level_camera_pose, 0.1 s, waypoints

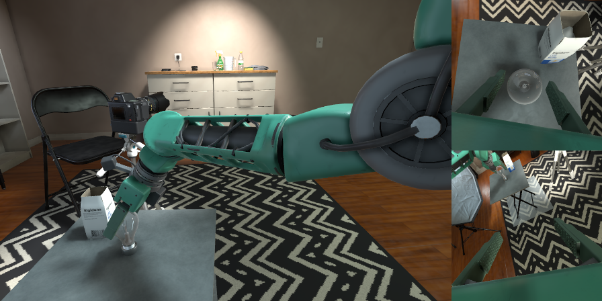R 416 137 604, -75 65 -6, 4 14 99, 104. L -238 327 455, -54 84 7, 19 4 98, 81. Base. Camera 878, 0 33 94, 100 1 0
R604534401425565494504514599104 L440582364446584507519504598081 B500500500

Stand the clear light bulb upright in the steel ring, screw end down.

L443577363446584507519504598088 B500501500
